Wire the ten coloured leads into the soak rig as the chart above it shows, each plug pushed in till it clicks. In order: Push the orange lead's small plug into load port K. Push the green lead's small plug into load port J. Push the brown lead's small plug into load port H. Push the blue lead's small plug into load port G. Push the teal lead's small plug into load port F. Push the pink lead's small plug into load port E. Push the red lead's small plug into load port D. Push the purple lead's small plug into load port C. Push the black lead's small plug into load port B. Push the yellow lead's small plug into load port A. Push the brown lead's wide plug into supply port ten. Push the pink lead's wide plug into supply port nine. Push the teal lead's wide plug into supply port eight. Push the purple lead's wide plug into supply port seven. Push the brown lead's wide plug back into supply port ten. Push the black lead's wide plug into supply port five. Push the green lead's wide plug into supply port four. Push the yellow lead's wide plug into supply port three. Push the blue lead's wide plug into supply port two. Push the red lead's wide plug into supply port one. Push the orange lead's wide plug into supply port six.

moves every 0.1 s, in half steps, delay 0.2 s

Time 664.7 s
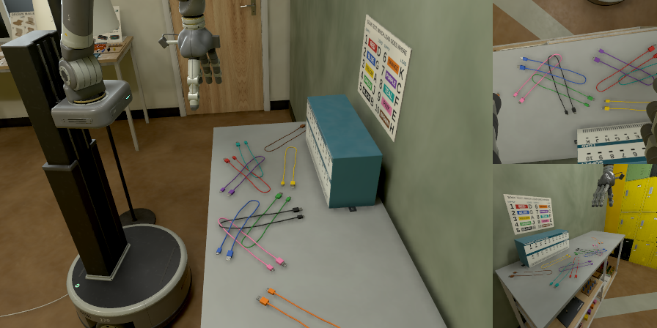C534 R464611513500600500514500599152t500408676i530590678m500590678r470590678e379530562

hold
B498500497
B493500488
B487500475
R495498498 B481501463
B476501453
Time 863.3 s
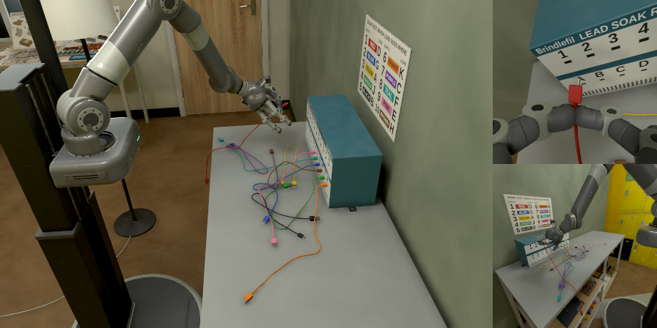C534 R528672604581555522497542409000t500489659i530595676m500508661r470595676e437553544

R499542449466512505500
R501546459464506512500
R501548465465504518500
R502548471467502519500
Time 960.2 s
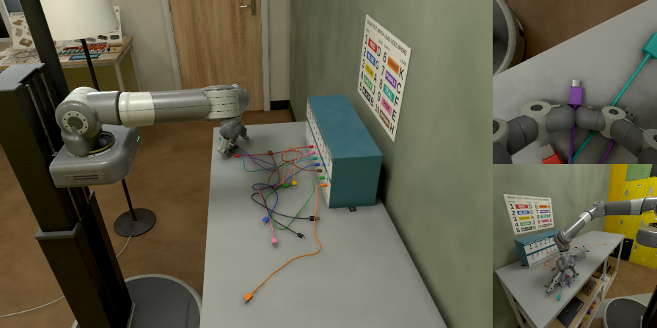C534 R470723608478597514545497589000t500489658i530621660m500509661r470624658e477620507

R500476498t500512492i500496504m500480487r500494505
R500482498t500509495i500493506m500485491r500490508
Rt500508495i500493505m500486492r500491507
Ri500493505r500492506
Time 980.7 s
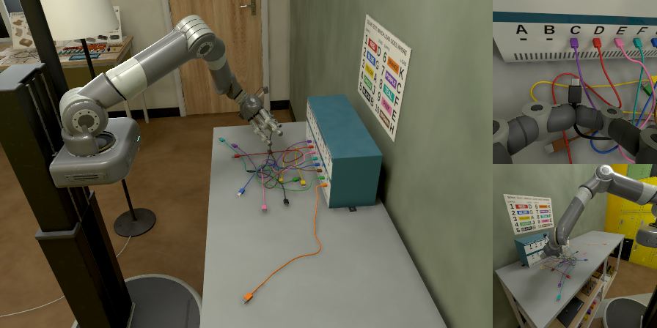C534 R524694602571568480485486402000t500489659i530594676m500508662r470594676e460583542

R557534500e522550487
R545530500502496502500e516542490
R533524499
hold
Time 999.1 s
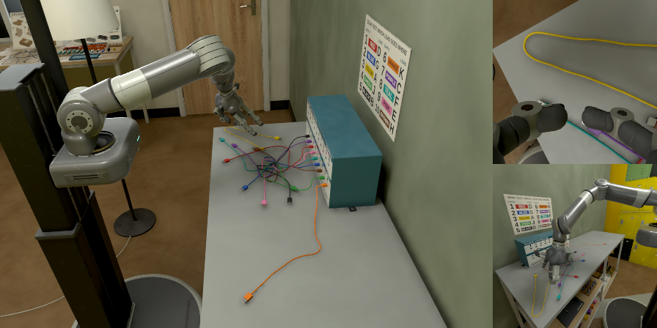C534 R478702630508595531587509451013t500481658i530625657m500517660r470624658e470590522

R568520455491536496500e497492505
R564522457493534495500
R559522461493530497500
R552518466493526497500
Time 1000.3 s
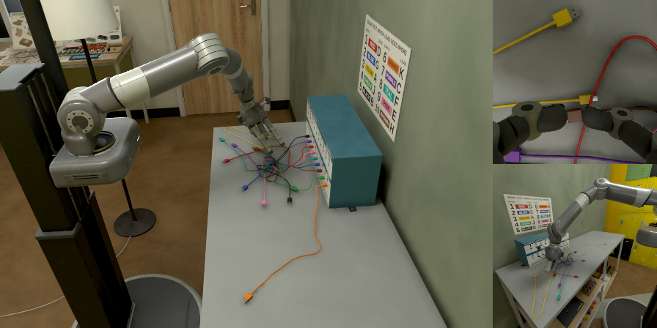C534 R505710612523597513554498416013t500481658i530625657m500517660r470624658e470589523

R498452502500512500500
R495442505500522500500
R491448508498530500500
R490464512498534500500
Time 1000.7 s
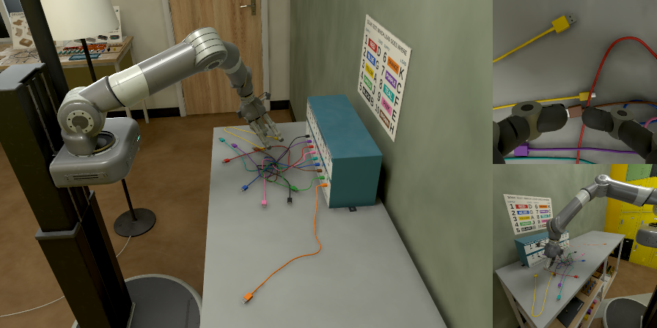C534 R505704612524597511548499412013t500481658i530625657m500517660r470624658e468585523

R490484512500536500500
R490494512500536500500
R490498512498536500500
R488500513498536500500
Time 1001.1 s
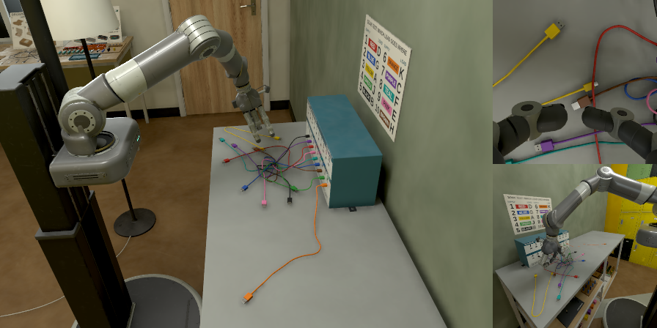C534 R503697615526597505523498403013t500481658i530625657m500517660r470624658e464579529

R488500513500536500500e486504532
R490498510500536500500e488506529
R490500510500536500500
R490502512500536500500
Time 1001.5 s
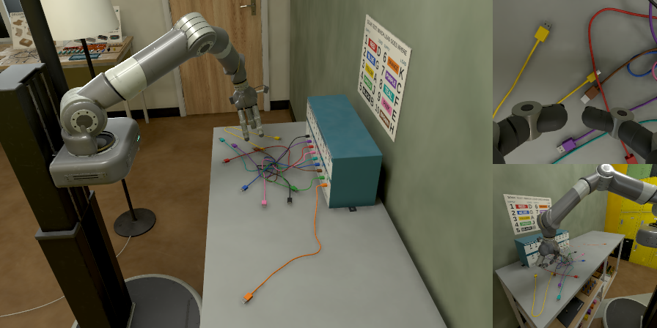C534 R500697617526597497495498400013t500481658i530625657m500517660r470624658e460578537

R490504510498534500500
R490504510498534500500
R490508510500536500500
R490512512500536498500
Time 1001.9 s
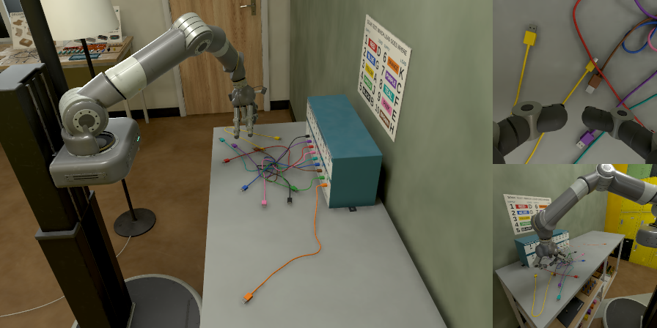C534 R498698619523597490468498405013t500481658i530625657m500517660r470624658e457580544

R490518512500536500500
R490526512500536500500
R492536510500534500500
R491550508500530500500
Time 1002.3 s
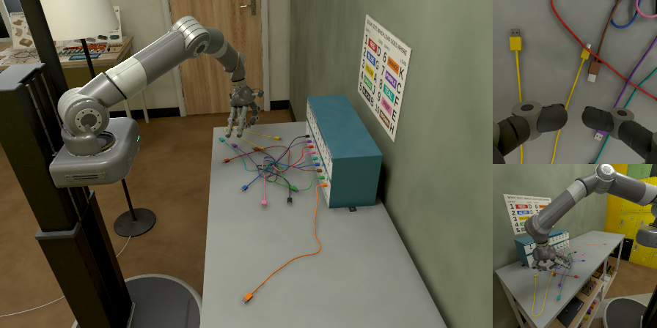C534 R496701622520597484442498419013t500481658i530625657m500517660r470624658e454584551

R493558506500524500500e503552522
R498554502500516500500e510552508
R500544502500508500500e509544504
R500524500500504498500
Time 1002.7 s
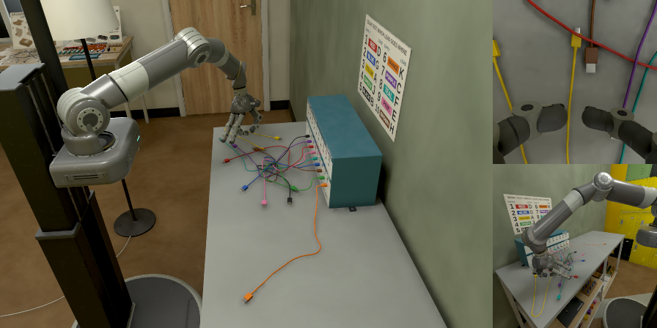C534 R494712624515597479426498433013t500481658i530625657m500517660r470624658e453594558

hold
hold
hold
R510516492
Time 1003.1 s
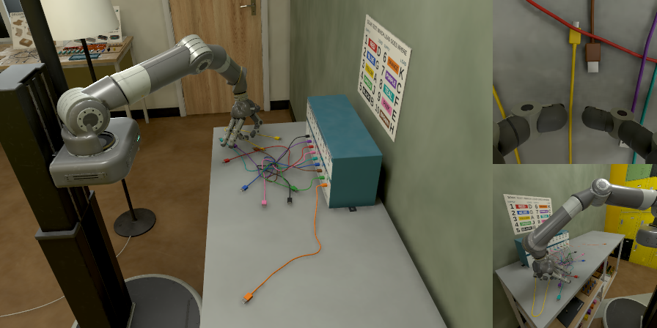C534 R494717624516596479424498435013t500481658i530625657m500517660r470624658e454600559

R517530486
R512528487
R505518495
R500512500
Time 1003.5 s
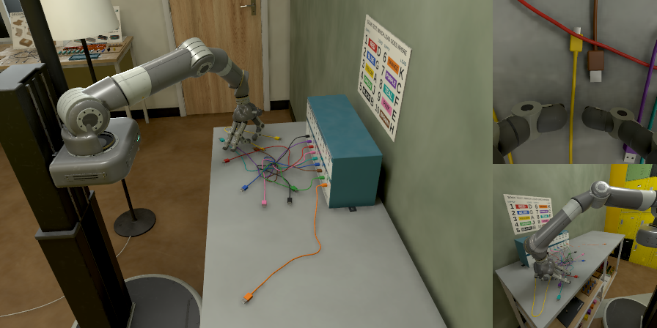C534 R497721622515596478424498435013t500481658i530625657m500517660r470624658e455602558

R500508500
R500504500
hold
Rt500505500m500495500r500500499
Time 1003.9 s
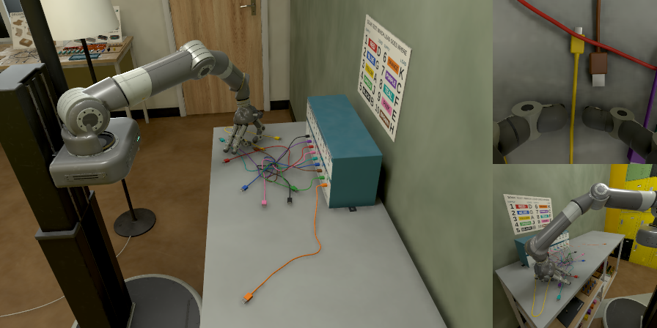C534 R497723622515596479424498435013t500481658i530625657m500517660r470625657e455604558

hold
Rm500495500
Rt500504500m500495500r500501499
Rm500495500
Rt500503500m500495500
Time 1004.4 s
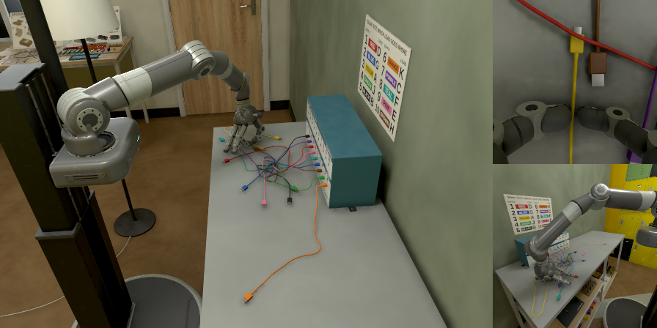C534 R497723622515596478424497435004t500485658i530625657m500513660r470623658e455605558

Rt500504500
Rm500495500
Rt500504500m500494500
Rt500504500
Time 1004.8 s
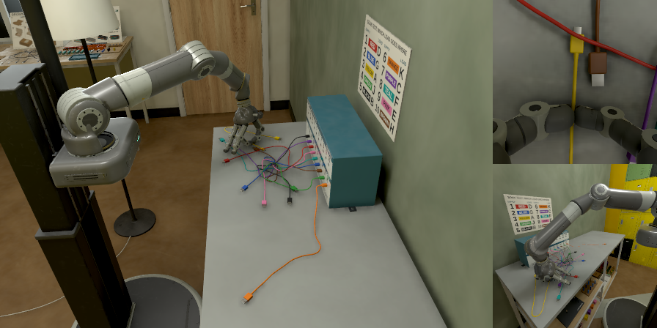C534 R497723622515597478424497435000t500488658i530625657m500508660r470623658e455605558

Rt500503498i500499501m500494496
R497500505t500509494i500494505m500485490r500498501
R491494514t500514490i500493506m500477483r500495505
R482486529502502500500t500516489i500492506m500474481r500491507
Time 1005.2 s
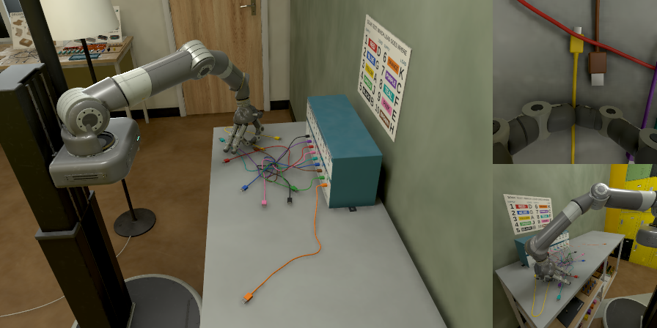C534 R497723622515597479424498435000t500489659i530624657m500507662r470623659e455604558

R470482541i500492506r500491507
R467486544t500515490i500492506m500476483r500492506
R470492541t500512492i500492505m500481487r500492505
R478504529t500508494i500492505m500486491r500493505e491526516
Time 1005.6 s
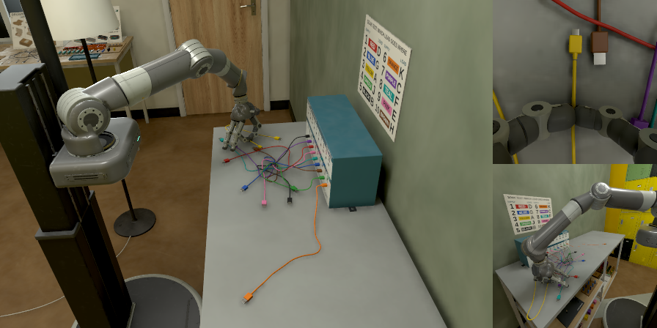C534 R493720628515597479424498435000t500489659i530615664m500507662r470614666e453604561

R489520515i500492505r500494503e501534506
R498524502t500507495i500497502m500489492r500499501
R496518501t500499497i500507496m500499495r500502499
Rt500491500i500516489m500510498r500512491
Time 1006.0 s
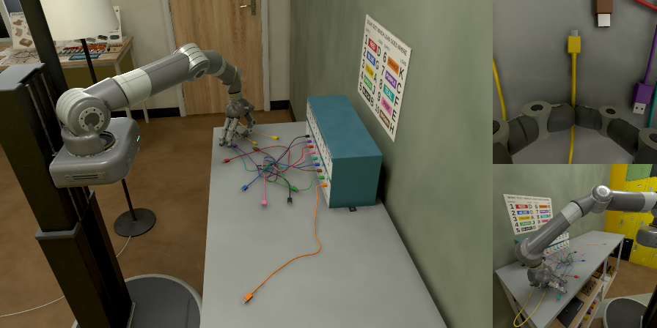C534 R488720634515597479424497435000t500489659i530606671m500507662r470609669e450609565

Rt500488500i500517488m500514499r500513489
Ri500513490r500511491
Rt500494500r500507493
Rr500507494
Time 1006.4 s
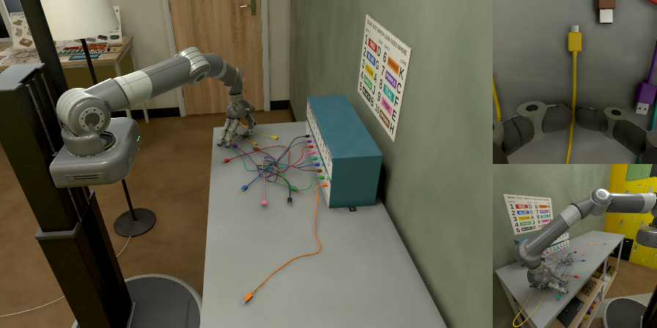C534 R488722634513597478424496435008t500483658i530618662m500514659r470618663e450611566

R502500500r500506494
Rr500506494
Rr500505494
R500498498
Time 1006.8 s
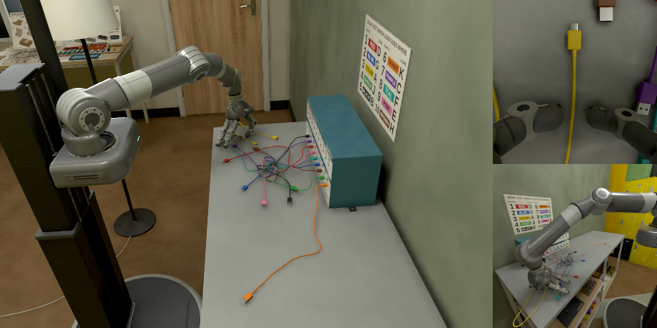C534 R487723634515597479424497435021t500477658i530624658m500521660r470624658e450611565

R495494495r500504496
R492486493r500502498
R492476493r500501499
R495476497r500502498
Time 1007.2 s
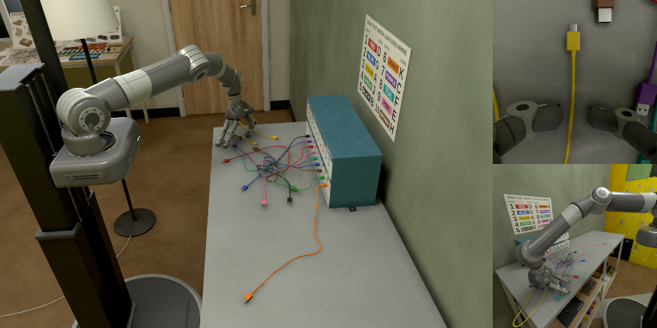C534 R487722634515597479424498435021t500477658i530624658m500521660r470624658e450609565

hold
R500498498
hold
hold
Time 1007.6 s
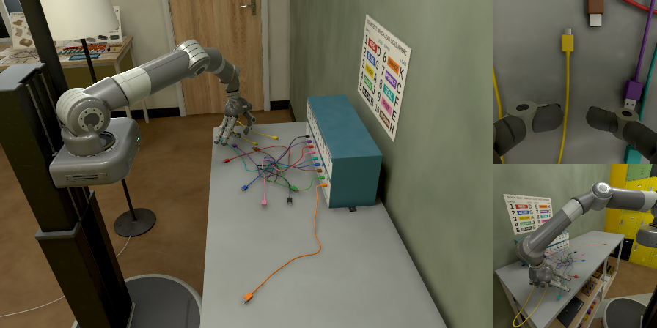C534 R486718633515597479424498435021t500477658i530624658m500521660r470623659e451605564

R500476498500490500500t500501500m500499500r500502498
R500454498500480500500t500504498i500499501m500493497r500500499
R503438495500472500500t500503500i500501499m500497500r500502498
R505436493498466500500t500504498i500499500m500495498r500502498
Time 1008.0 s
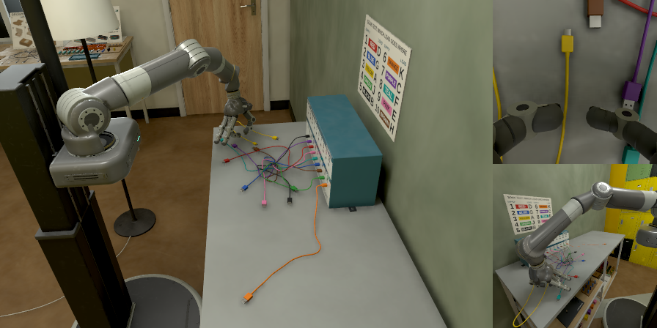C534 R486716633516597480426498433021t500477658i530624658m500521660r470623659e451603563

R507440492498464500500t500508496i500497503m500488494r500500499
R505448493500464500500t500499500i500502498m500499500r500504496
R506452490500466500500t500503499i500501499m500494498r500502498
R508454490500466502500t500498502i500504496m500506504r500505496
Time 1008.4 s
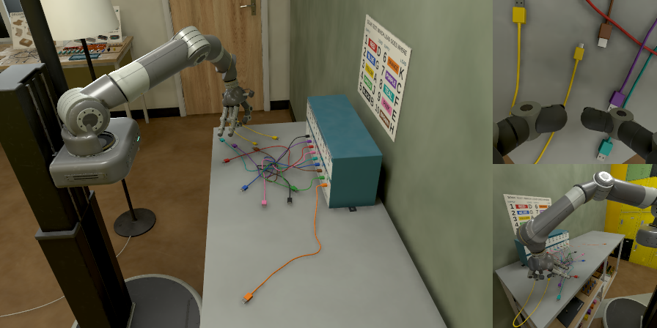C534 R487703632521596484445498417009t500481656i530621661m500514657r470620662e453592557

R510458490500464500500t500499502i500502498m500505503r500505496
R510460490500464500500
R506464490500464500500r500504496
R508468490500466500500e516486462
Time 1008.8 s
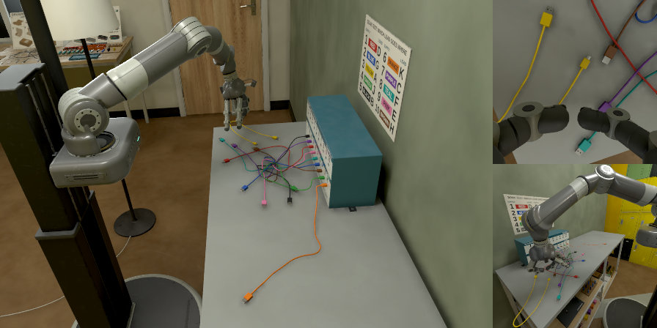C534 R489693630525596491470498405009t500482657i530624658m500514659r470621661e455583549

R508472490500466502500
R510474490500464502500r500504496
R508476490500464500500r500503497
R508480490500464500500
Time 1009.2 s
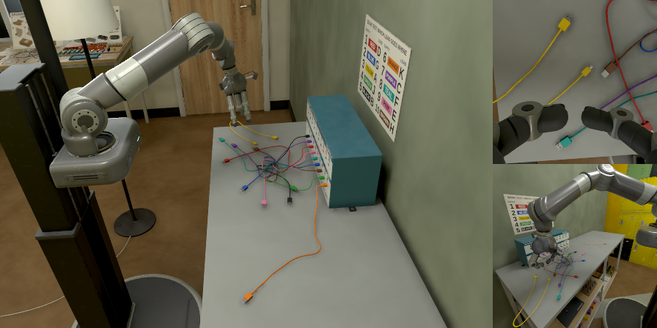C534 R491685628526597497497498400012t500481658i530624657m500517660r470621660e459579540

R508486490500464500500
R510488490500466500500r500503497
R508488490500466500500
R508490490500464500500r500503497
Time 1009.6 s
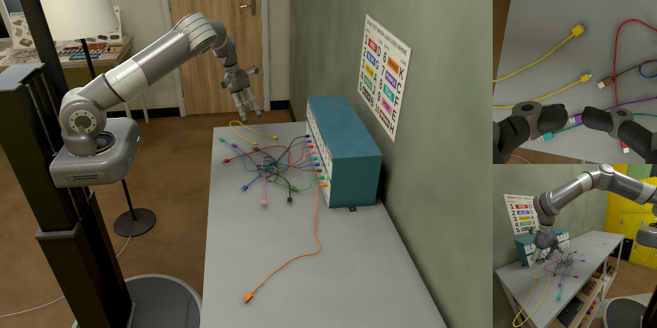C534 R493681626526596505526498403012t500481658i530624657m500517660r470620661e462577532

R508494490500464502500r500503497
R509496492500464502500r500503497e521520463
R509496492500464500500r500503497e521522463
R508500490500466500500
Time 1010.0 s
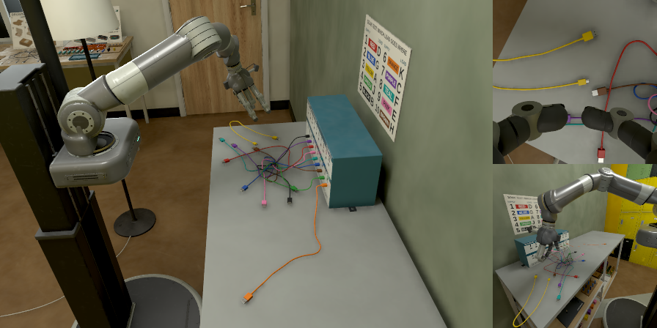C534 R494679624523597511551498414012t500481658i530624657m500517660r470618663e465578524

R508502490502466500500
R509504492502464500500
R510504492500464500500
R508506490500464500500
